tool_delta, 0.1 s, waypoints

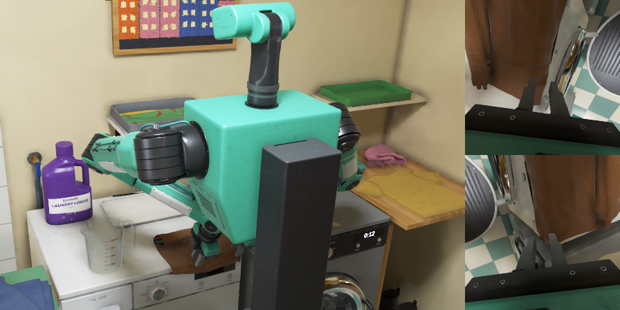R 60 959 1553, -21 91 36, -44 -42 80, 22. L -64 960 1491, -26 90 35, 42 43 -80, 23. Base. Camera 991, 2 38 93, 100 -5 0

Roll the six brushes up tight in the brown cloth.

R502503489505500500500 L498497489495500500500 B500500500
